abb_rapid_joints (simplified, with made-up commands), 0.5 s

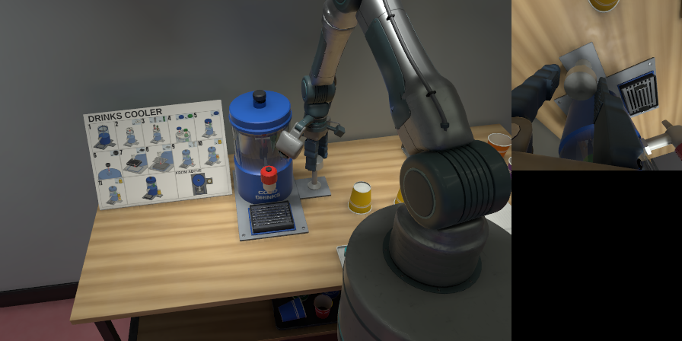R joints 2 51 105 9 29 -47, 547 -3 112, -7 8 -99, -60 79 10, 58. Torso joints 254. Base. Camera -355 441 936, 74 -22 -64, -33 -94 -6
MoveAbsJ [2.4,50.8,104.8,9.0,28.5,-47.5], v10, fine, tool0;
g_MoveTo 57.6;
Set_torso [254.5];
Set_base [0.0,0.0,0.0];

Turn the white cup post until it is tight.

MoveAbsJ [2.1,50.5,105.6,2.9,29.4,-75.6], v50, fine, tool0;
Set_base [0.1,0.1,0.0];
